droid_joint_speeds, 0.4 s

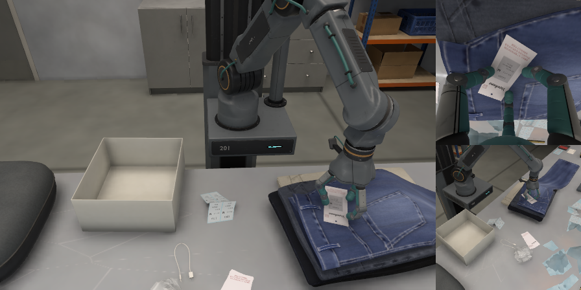R joints -23 35 95 -16 58 -63, 540 204 99, 1 0 -100, 34 94 0, 54, tips 0 -36 146, 29 18 146, -30 19 146. Torso joints 439. Camera 1075 -115 664, -81 4 -58, 4 100 0

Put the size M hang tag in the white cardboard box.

[0.00, 0.00, 0.00, 0.00, 0.01, 0.00, 0.73, 0.000, 0.002, 0.000, -0.002, -0.002, 0.000, 0.003, -0.002, -0.001, 0.000]
